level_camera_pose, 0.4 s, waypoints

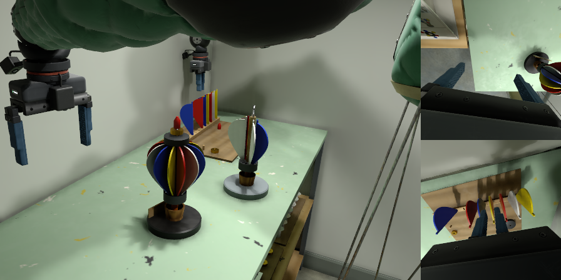R -22 363 1594, 6 100 -3, 39 0 92, 17. L -255 256 600, 1 100 0, 61 0 79, 110. Base. Camera 547, 2 35 93, 100 -6 0
R495591649506600497539500592017 L436564400501600500561500579110 B500500500

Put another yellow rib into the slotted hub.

R496605648506600498539500592017
